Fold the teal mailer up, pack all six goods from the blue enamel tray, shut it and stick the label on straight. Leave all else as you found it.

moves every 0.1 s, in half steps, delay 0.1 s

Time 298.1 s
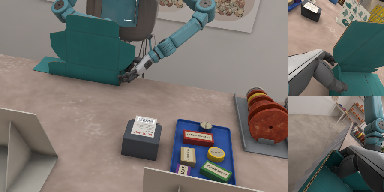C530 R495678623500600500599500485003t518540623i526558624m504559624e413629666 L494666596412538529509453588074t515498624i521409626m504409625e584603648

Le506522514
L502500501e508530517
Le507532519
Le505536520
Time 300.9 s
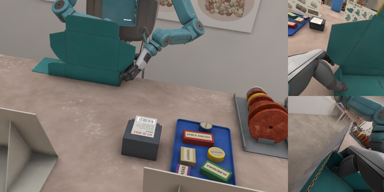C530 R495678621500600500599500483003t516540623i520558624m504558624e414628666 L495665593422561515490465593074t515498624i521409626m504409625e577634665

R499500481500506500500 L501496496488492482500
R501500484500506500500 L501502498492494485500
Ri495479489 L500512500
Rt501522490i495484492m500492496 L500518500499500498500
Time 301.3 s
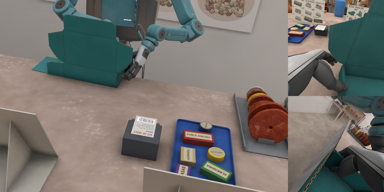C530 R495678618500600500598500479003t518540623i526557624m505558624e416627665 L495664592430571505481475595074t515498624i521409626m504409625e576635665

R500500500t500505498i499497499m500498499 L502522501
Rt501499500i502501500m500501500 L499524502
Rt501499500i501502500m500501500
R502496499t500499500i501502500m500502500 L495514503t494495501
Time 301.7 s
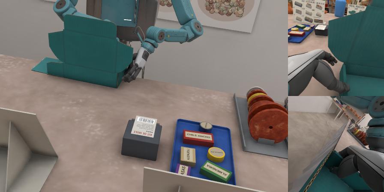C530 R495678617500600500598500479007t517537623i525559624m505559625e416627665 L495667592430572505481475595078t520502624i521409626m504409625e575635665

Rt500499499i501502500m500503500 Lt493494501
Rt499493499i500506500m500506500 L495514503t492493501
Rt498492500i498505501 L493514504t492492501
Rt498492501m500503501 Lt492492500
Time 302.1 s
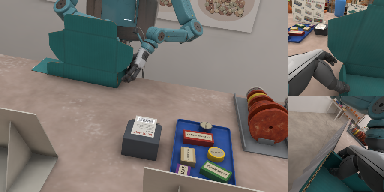C530 R495678617500600500598500479014t517533623i526562624m505563624e416627665 L495667592430571505482475595078t519502624i521409626m504409625e575635665

Rt499497501i497502501 L493516504t492491500
L491508504t492491500
Ri498501500 L486486504t491491500
Rm500501500 L484470504
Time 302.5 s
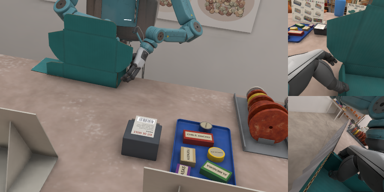C530 R495678617500600500598500479024t516527624i522566625m505566625e416627665 L494666592430571506482474595075t516499624i521409626m504409625e574635665

L489476501
R500500500t499500500 Lt503502500
Lt506505500
hold
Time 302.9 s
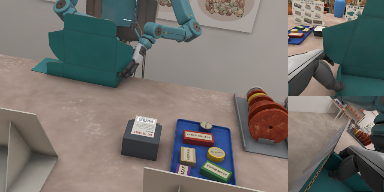C530 R495678617500600500598500479025t515527624i521566625m504567625e416627665 L492662592431572505481475595069t511493624i521409626m504409625e573635664

Lt503503500
R502500501e511518512 Lt501502500
Re523532523 Li501500500
Re529536529
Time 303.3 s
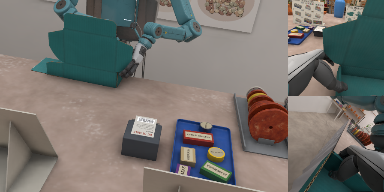C530 R495678617500600500598500479025t515527624i521566625m504567625e417629666 L492662592431572505481476595073t515497624i521409626m504409625e573635664

Re532532528
Re534530528
Re532526526 L500500500i500500499
hold
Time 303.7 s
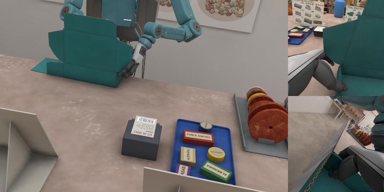C530 R495678617500600500598500479025t515527624i521567625m504567625e424636672 L492662592431572505481476595074t515497624i522409626m504409625e573635664

hold
Li499499500
hold
hold
R498454499t500496500i500504500m500504500e486484484 L519498497
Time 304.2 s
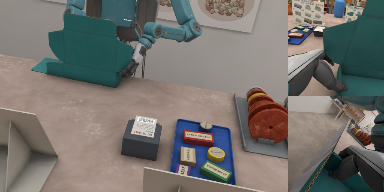C530 R495678617500600500598500479025t515527624i521567625m504567625e426637673 L492662592431572505481476595074t515497624i521408625m504409625e573635664

R496410499t500490500i500510500m500510500e477470471 L538494492
R485402502t500485500i500515500m500515500 L546494490
R467422507t500483500i500517500m500517500 L545494494t500502500i500499501m500498500
R435448509502502499500t500482500i500517500m500517500 L541486510t500508500i500493501m500492500
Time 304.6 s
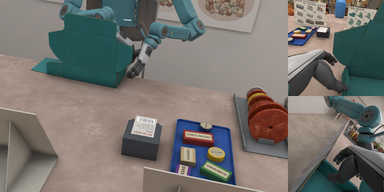C530 R493661618500600500598500479049t515515624i521579625m504579626e422633669 L500661591431572505481476595074t515498624i521408625m504409625e577633665

R413472515505504497500t500482500i500517500m500517500 L536474527499502498500t500513499i500491500m500487500e546478515
R414486517508514492500t501483499i500514500m500517499e420506525 L532468540499512489500t501512499i500492499m500488500
R428492519514526487500t500487498i500510499m500513499e423506530 L526468547500524479500i500493499
R438494522518530486500t500492499i500507499 L524466548501530475500
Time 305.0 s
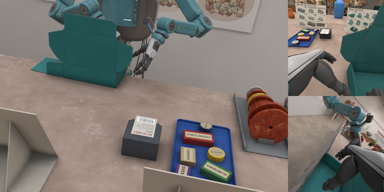C530 R475655621506600505595496468096t515491624i521602625m504603625e404634673 L508655599437577510487478597096t515512623i521397625m504395625e588626667

R440496522519530485500m500503500 L522466548501530475500
R440492520517532484500 L519466549499530475500
R440492520517532484500 L511468549499530475500
R441494517518530486500 L494474544501530475500
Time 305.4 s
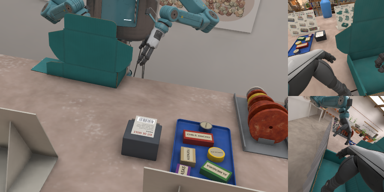C530 R464653626518597514585491449096t515487623i522606624m504606625e396637681 L513649609454587519503480598096t516512623i521394624m504394625e593621666

R440498514518530486500 L474484540501530475500
R441502510517530484500 L461492535499530475500
R442506508517530484500 L454496531499530475500
R444508507516530486500 L451498526501530475500
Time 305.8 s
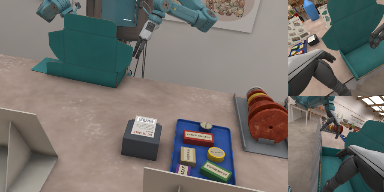C530 R452653629533592520570490430096t515487623i522606624m504606625e387639691 L508646617476593527520478595096t516512623i521394624m504394625e589618660

R444508507518530486500 L449498525501528475500
R445508505519532485500 L449498525499528475500
R443508503517532484500 L449498525499530475500
R443506503516530486500 L451498526499530475500
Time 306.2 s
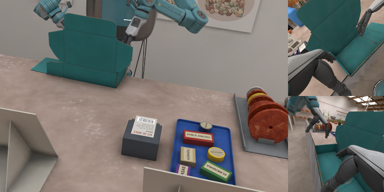C530 R440654630548585523551494414096t515487623i522606624m504606625e381640701 L498646623500596529536473589096t516512623i521394624m504394625e575618650

R445506503516530486500 L449496525499530475500
R448506502516530486500 L449496525499528475500e432466462
R446506501516530486500 L447498527498528477500e434446461
R446504499516532486500 L449500525498530477500e433440464
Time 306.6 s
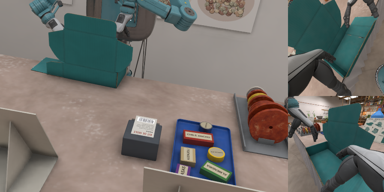C530 R429655630562576520530501405096t515487623i522606624m504606625e377640710 L488645628524594526548465580096t516512623i521394624m504394625e560613642

R446504499517532484500 L450506523500530477500e429444472
R446504499517530484500 L455524520500526477500e432468485
R447502497516530486500 L460546516499522481500e437486495
R447502497516532486500e498502520 L468574512499514489500e456504502
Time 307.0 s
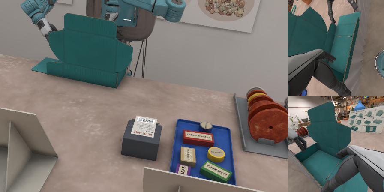C530 R417655630574566513508512401096t515487623i522606624m504606625e375640716 L478649632545587518557456569096t516512623i521394624m504394625e545603636

R447502495516532486500 L473596507e470528510
R448504494516530486500 L479606500e481550517
R447504489516530486500 L485602496e485558523
R455514477517530484500 L493578496
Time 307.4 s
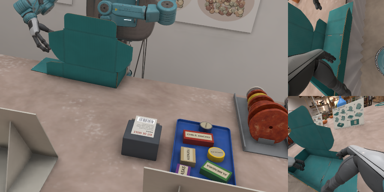C530 R406655628583556503487524404096t515487623i522606624m504606625e375640721 L473669633549586516558454567096t516512623i521394624m504394625e537608637

R465526461516528486500 L498548499
R481544441510518493500 L500522500
R503558424
R540552430 L508518500i503494498
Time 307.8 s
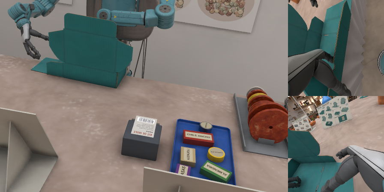C530 R400662618587549494474535410096t515487623i522606624m504606625e376640716 L471676633546587514560457568096t516512623i518399625m504394625e536613640

R571534454 Li504493498
R571512497503500503500 Li504491497
R559496533507498504500 Li505490497
R551488554515496506500 Li505490497
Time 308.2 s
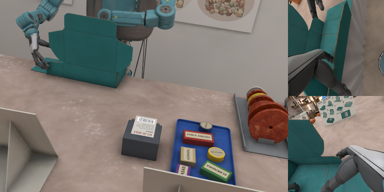C530 R413668613586550495474536411096t515488623i522606624m504606625e383644708 L471676632546588514560458568096t516512623i519399625m504394625e537614640

R553484556521494508500 Li506489496
R565486543524492509500 Li507488495
R571488526524490509500 Li507488495
R549492510515492504500 L504516501506500493500i507487494
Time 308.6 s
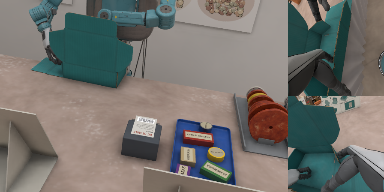C530 R426665624583556507475547416096t515488623i521608623m504606625e382644713 L472676633546588514560458568096t516512623i520399626m504394625e537614640

Ri500497501 Li507486494
Li507485494
Li508484493
Ri500498501
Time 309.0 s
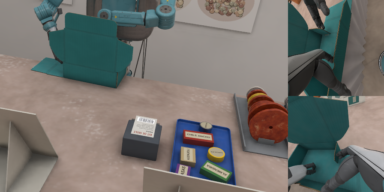C530 R430664625582556511476551417096t515487623i521606624m504606625e383644709 L472676633546588513560458568096t516512623i520398626m504394625e537614640

Li508483492
R499502496
Li508482492
Ri500499500 Li509481491
hold
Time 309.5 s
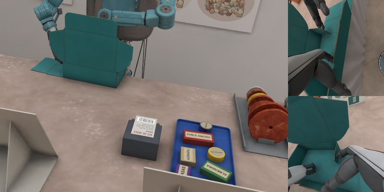C530 R430664625582556511476551417096t515487623i521605625m504606625e383644709 L472676633546588513560458568096t516512623i520398625m504394625e537614640

Li509481491
Ri500503499 L502518501i509480490
Ri500505498
Li509479490
Ri501505498
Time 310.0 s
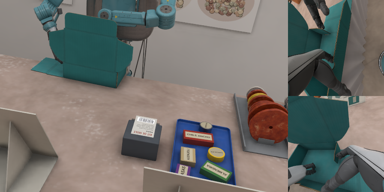C530 R430664625582556511476551417096t515487623i520602625m504606625e383644709 L472676633546588513560458568096t516512623i521397625m504394625e537614640

R485506508493508504500i501506498 Li509479489
R469508520483516508500
R460510530478520510500i501506498 Li509479489
R458510532478520512500
